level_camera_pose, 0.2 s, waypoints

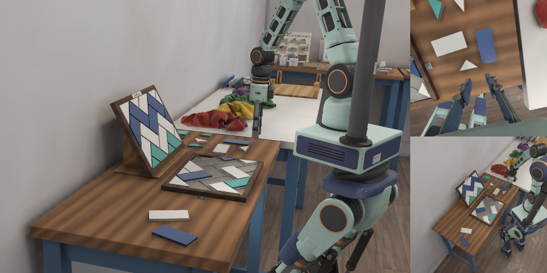R 214 479 1714, 0 100 0, 26 0 97, 40. Base. Camera 554, 1 29 96, 100 -4 0
R554620679500600500526500597040 B500500500

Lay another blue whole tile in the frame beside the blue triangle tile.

R553620679500600500526500597040 B505490500
